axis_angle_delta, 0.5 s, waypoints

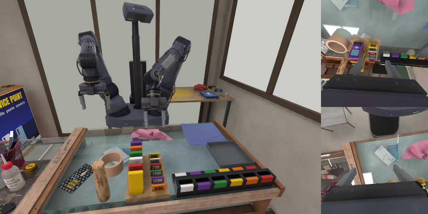R 387 -183 1101, 0 0 -100, 0 100 0, 110. L 536 109 1073, 57 3 -82, -6 100 0, 64. Base. Camera 1100 83 1405, -91 8 -40, 8 100 2

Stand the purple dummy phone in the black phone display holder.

right position: 0.0 0.0 0.0
left position: 2.1 -8.2 -1.2; rotation: -0.65 -0.63 -0.44 0.2
